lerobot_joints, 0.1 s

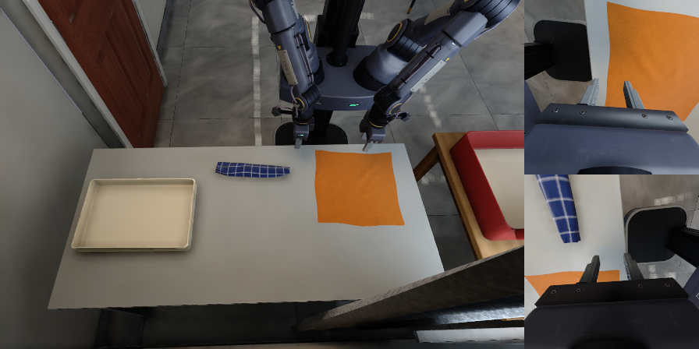R joints -4 33 4 128 -48 31 -38, 345 -162 87, 0 0 -100, -100 1 0, 44. L joints -15 39 7 124 -46 33 -27, 345 87 87, 0 0 -100, 100 0 0, 44. Torso joints 517. Base. Camera 995 -277 986, -48 -1 -88, -4 100 1
{"right_j1.pos": -3.6, "right_j2.pos": 33.1, "right_j3.pos": 4.3, "right_j4.pos": 127.9, "right_j5.pos": -47.7, "right_j6.pos": 30.6, "right_j7.pos": -38.5, "right_grip.pos": 40, "left_j1.pos": -14.7, "left_j2.pos": 39.5, "left_j3.pos": 7.3, "left_j4.pos": 123.9, "left_j5.pos": -46.1, "left_j6.pos": 33.2, "left_j7.pos": -27.0, "left_grip.pos": 40, "t1.pos": 517.3, "forward.pos": 0.0, "left.pos": 0.0, "turn_left.pos": 0.0}

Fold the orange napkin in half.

{"right_j1.pos": -3.6, "right_j2.pos": 33.1, "right_j3.pos": 4.3, "right_j4.pos": 127.9, "right_j5.pos": -47.7, "right_j6.pos": 30.6, "right_j7.pos": -38.6, "right_grip.pos": 40, "left_j1.pos": -14.8, "left_j2.pos": 39.5, "left_j3.pos": 7.3, "left_j4.pos": 123.8, "left_j5.pos": -46.1, "left_j6.pos": 33.3, "left_j7.pos": -26.9, "left_grip.pos": 40, "t1.pos": 517.3, "forward.pos": -1.5, "left.pos": 45.1, "turn_left.pos": 0.0}
